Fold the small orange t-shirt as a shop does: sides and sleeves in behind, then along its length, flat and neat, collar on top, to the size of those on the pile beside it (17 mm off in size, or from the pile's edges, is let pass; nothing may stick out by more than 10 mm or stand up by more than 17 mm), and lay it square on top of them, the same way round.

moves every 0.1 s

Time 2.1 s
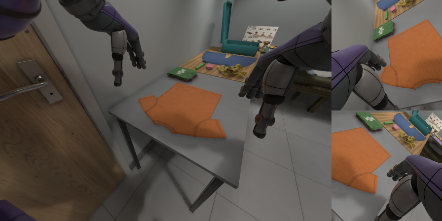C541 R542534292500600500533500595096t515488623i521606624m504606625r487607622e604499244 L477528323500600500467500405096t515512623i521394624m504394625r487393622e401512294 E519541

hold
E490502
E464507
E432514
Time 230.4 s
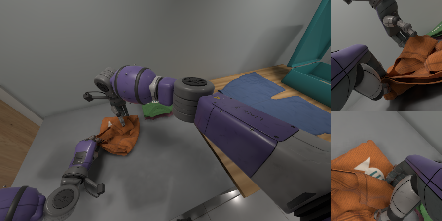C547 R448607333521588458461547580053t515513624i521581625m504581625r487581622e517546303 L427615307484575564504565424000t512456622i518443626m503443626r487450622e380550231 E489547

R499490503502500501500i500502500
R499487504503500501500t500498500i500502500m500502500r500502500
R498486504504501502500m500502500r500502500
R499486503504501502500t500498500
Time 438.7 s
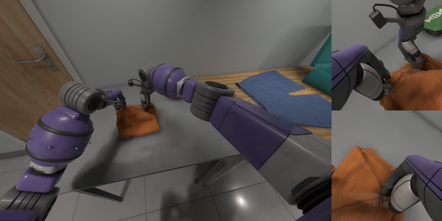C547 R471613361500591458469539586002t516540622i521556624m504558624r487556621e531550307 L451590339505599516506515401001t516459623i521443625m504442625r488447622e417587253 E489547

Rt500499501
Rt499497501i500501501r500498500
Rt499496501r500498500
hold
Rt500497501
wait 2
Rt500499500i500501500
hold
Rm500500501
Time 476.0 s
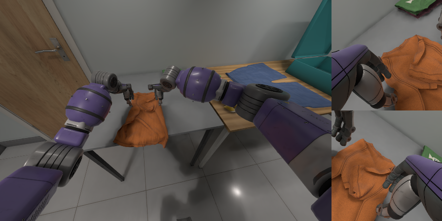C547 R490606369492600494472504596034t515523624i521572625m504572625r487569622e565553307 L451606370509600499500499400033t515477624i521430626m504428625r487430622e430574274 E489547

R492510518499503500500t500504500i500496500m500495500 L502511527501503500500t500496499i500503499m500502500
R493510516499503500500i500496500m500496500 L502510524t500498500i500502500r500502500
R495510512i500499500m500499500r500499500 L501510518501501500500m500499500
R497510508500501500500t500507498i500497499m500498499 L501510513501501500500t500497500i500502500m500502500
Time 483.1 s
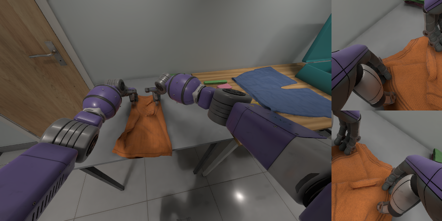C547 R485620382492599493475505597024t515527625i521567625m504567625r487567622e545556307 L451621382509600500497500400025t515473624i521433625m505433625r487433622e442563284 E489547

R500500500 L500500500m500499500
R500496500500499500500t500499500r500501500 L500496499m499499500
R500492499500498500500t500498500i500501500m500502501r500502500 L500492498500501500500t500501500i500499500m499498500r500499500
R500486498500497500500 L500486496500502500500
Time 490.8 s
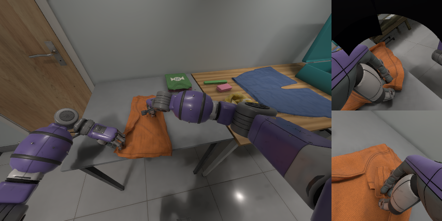C547 R480618355492599506459491591011t515534624i521559625m504561625r487559622e564565302 L445621307525596493404526506011t515466624i521440625m504440625r487440622e406584243 E489547

Rt500501500i500499500r500498500 L500500500500500500500t501491497i499506498m500503499r500506500
Rt500506498i500496499m500497499r500497500
Rt501511497i499493498m500496499r500496500 Lt500497499i500503499
Rt501508498i499495499 Lt500499500i500502500
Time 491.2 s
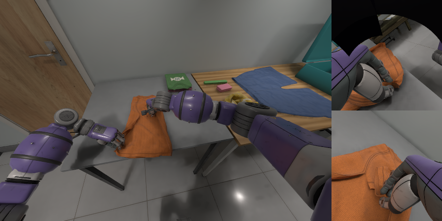C547 R480618355492599506459491591003t515539623i521556624m504558625r487555622e564565302 L445621307526596494404526506002t515460622i520444624m504443625r487447622e406584243 E489547

Rt500503499r500498500 Lt500500501i500501500
Rt500501500i500499500r500498500 Lt500501500
Rt500499501 Lt500501500i500501500r500501500
Rt500498501i501500500 Lt500501500
Rt500502499i500498499m500499500r500499500 Lt500498500i500502500m500501500
Rt500505498i500497499m500498500 Lt500495499i500503499m500502500
hold
Lt500495499i500504499r500501500
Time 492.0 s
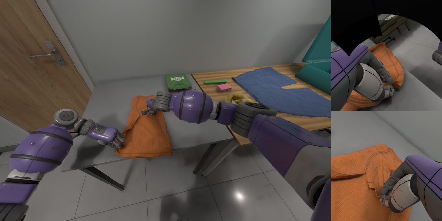C547 R480618355492599506459491591000t515541623i521554625m504555624r487552622e564565302 L445621307526596494404526506001t515461623i521445625m504445625r487448622e406584243 E489547

Rr500499500
Lm500502500r500502500
Ri500497499 Lt500494498
Li500505498
Lr500501499
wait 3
L500499499
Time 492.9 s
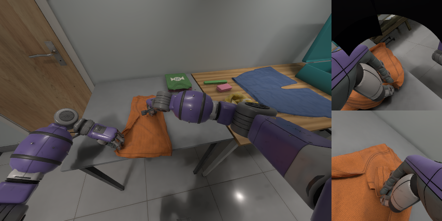C547 R480618355492599506459491591000t515541623i521554625m504555624r487551622e564565302 L445621307526596494404526506000t516461624i521445625m504445625r487450621e406584243 E489547

R500499500 L499498498500499501500
R499497500 L499497496500498502500
R498496500 L498495495500497503500
R497496499499500500500 L498493494500497504500
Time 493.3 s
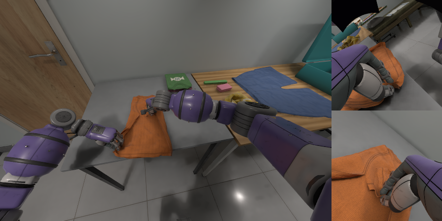C547 R480617355492599506459491591000t515541623i521554625m504555624r487551622e564564302 L445619305523597494403524503000t515461623i521445625m504446625r487450621e405584240 E489547

R497496499 L498492493500497504500
R497496499 L499492493500496504500
R497496499 L499492493500496504500
R497497499 L500493493499496504500
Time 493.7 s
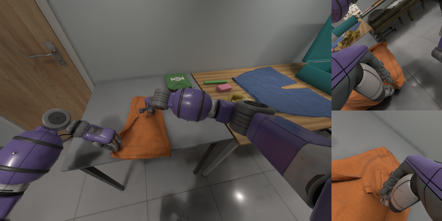C547 R478615355492600505459492591000t515541623i521554625m504555624r487551622e563564303 L444615302517598495401517497000t515461624i521445625m504446625r487450621e402583236 E489547

R497499499 L501494494500497504500
R497500499500501500500 L503494495500498504500
R497500499 L504495496500498504500
R496500499500502500500 L505496498499498505500
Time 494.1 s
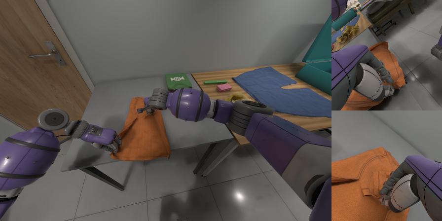C547 R477615354492600505460492591000t515541623i521554625m504555624r487551622e562564303 L445613300511599496401510493000t515461624i521445625m504446625r487450621e400583234 E489547

R496500500500503500500 L507495498499498505500
R495501500500503500500 L509495498500499505500
R496501500500503500500 L509496499500499504500
R496500500500503500500 L509496500499499504500
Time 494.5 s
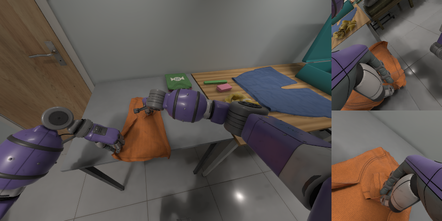C547 R475615354492600505464492593000t515541623i521554625m504555624r487551622e559565303 L448612299504600495400504492000t515461624i521445625m504446625r487450621e401582236 E489547

R495500500500504500500 L510496500499499504500
R496501500501504499500 L510498500500498504500
R496501500501503500500 L510498500500498504500
R497501500500502500500 L509500500500499504500
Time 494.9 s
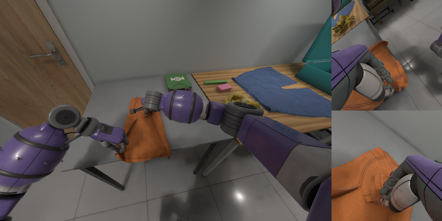C547 R473616354492599506469491595000t515541622i521554624m504555624r487551622e557566303 L452610299497600495401497489000t515461624i521445625m504446625r487450621e402583238 E489547

R497501500500502500500 L509502500500499504500
R497502500500502500500e496498501 L509505500499499504500
R497503500500502500500 L510507501499499504500
R497503500500502500500 L510508502500499504500
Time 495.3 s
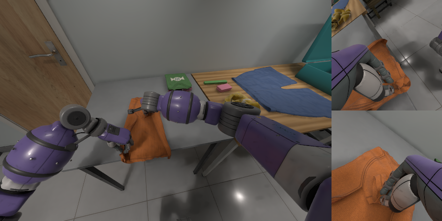C547 R472617354493600507472492596000t515541622i521554624m504555624r487551622e555565303 L456613300491599494401490488000t515461624i521445625m504446625r487450621e404584241 E489547

R497503500500502500500 L510508501500499504500
R497503500500502500500 L510509501500500504500
R498503501 L509509501499500503500
R498503500500501500500 L507508501499499503500
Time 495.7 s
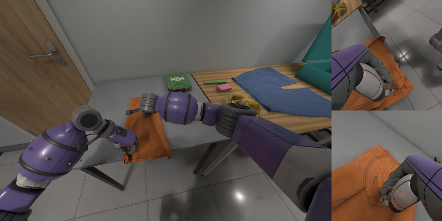C547 R471618354493600507474492596000t515541622i521554624m504555624r487551622e553566303 L460616300486599493402486487000t515461624i521445625m504446625r487450621e407585243 E489547

R498502500500501500500 L506507501
R499501500500501500500 L505506501500500501500
R499501500 L503504500500500501500
hold
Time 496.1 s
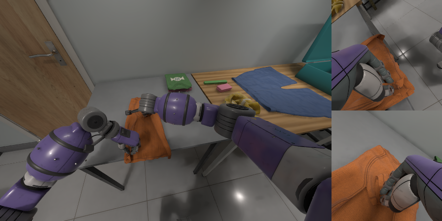C547 R470619354493600507476492597000t515541622i521554624m504555624r487551622e552567302 L462619300484598492402483486000t515461624i521445625m504446625r487450621e409586244 E489547

hold
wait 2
R500500501t501504499 L501500501i499504499
R500500502 L502500501t500499500i500501500m500499500r500496501
R500499502t501501500i500499500m500501500r500503500 L503500501t500504500i500496500m500495500r500492500
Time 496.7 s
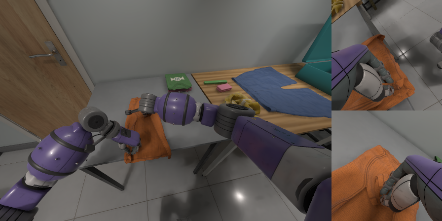C547 R470619355493600507476492597000t515541623i521554625m504555624r487551622e551567302 L462619301484598492402483486001t515461624i521445625m504445625r487448622e409586244 E489547

R500499503t500496501i500503500m500504500r500506500 L503500500t500504501i500496500m500496500r500492500
R499499503t500489502i500509501m500509501r501508499 L503499500t500510501i500490500m500492500r500490500
R499498502t500493502i500505501m500504501r500507500 L503498501t500504500i500496500m500497500r500495500
R500498502t500491501i500508501m500507501r500509500 L503498501t500507500i500493500m500493500r500492500
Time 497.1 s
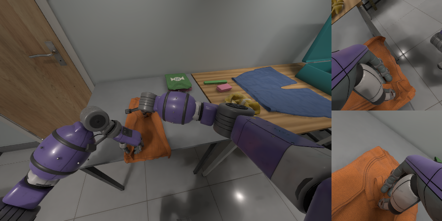C547 R470618356493600507476492597013t515533624i521561625m504561625r488559621e551566303 L463618301484598493402483486016t515469624i521437625m504438625r487438622e410586245 E489547

R500498502t500497500i500502500m500502500r500505500 L503498500t500502500i500499500m500498500r500497500
R500497501t500493500i500507500m500507500r500508500 L502497500t500507500i500494500m500493500r500493500
R500496500t500499500i500501500m500501500r500501500 L501496501t500503500i500498500m500498500r500498500
R500496500t500494500i500506500m500505500r500506500 L501496501t500507500i500493500m500493500r500493500
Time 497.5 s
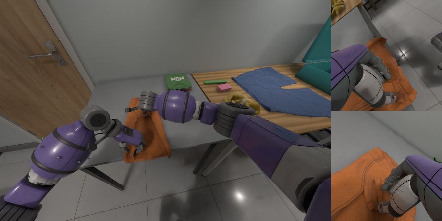C547 R470617356493600507476492597023t515528625i521566626m504566625r487566622e551566303 L464617301484598492402483486026t515474624i521433625m504432625r487432621e410586245 E489547

R500495500t500498500i500501500m500501500r500501500 L501495500t500502500i500498500m500498500r500498500
R501493499499499499500t500493500i500507500m500507500r500507500 L500494500t500507500i500493500m500493500r500493500
R503490498498498499500t500499500i500501500m500501500r500501500 L498492500t500502500i500498500m500498500r500498500
R504487495497495498500t500494500i500506500m500506500r500506500 L497490499t500507500i500493500m500493500r500493500
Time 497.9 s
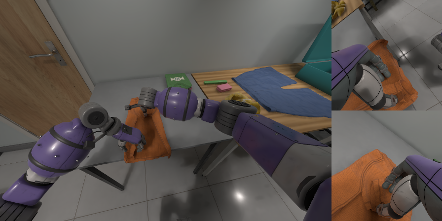C547 R471613356494600505473494596033t515523625i521571626m504571625r487571622e552564304 L464614301484598493402483486037t515479624i521427625m504427625r487426622e410586246 E489547

R506485493496493497500t500499500i500501500m500501500r500501500 L496488499t500502500i500498500m500498500r500498500
R507484492495492496500t500493500i500506500m500507500r500507500 L495488500t500507500i500494500m500494500r500494500
R508484491494492495500t500499500i500501500m500501500r500501500 L495488500t500502500i500498500m500498500r500498500
R508487490493491495500t500494500i500506500m500506500r500506500e507485506 L495488499t500505500i500495500m500495500r500495500
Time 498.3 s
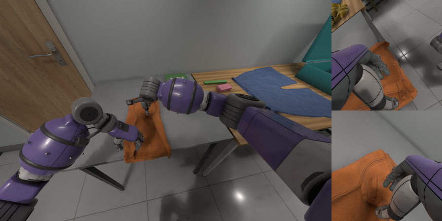C547 R474607351500600497462503592042t515518625i521575626m504576625r487576622e555560306 L462608301484598493402483486048t515484624i521422625m503421625r487421622e409584247 E489547

R508491490494491496500t500499500i500501500m500501500r500501500 L495489499t500502500i500498500m500498500r500498500
R508494490496490497500t500496500i500504500m500504500r500504500 L496491499t500503500i500497500m501497500r500497500
R508496489498489498500t501499500i500501500m500501500r500501500 L497494500
R510497488499487499500t501497500i500503500m500503500r500503500 L497496500m500499500
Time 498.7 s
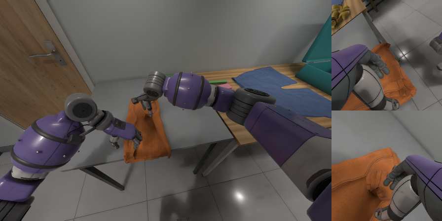C547 R478604347505600492448509585048t515515625i521579626m504579626r487579622e560556307 L460605300484598493402483486054t515487624i521419625m504418625r487418622e407582248 E489547

R510498486499486500500m500501500r500501500 L498497500
R511498485498485500500t500497500i500502500m500502500r500502500 L499498500
R511498485498485499500i500502500r500502500 L499499500
R512498484499484499500m500502500 L498499499
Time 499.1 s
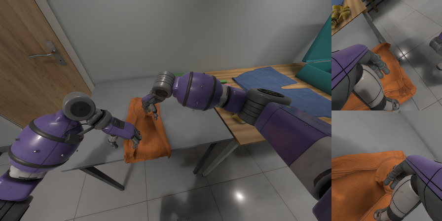C547 R483603340508599492430511571054t515512625i521581626m504581625r487582622e568555305 L460604300484598493402483486054t515488624i521418625m504418625r487418622e407582248 E489547

R512498483499483499500t500499500 L498498499
R513498482498482499500t500499500r500501500
R513498482498483499500t500499500i500501500m500501500 L499499500
R513499483498483499500t500499500e516493496 L499499500
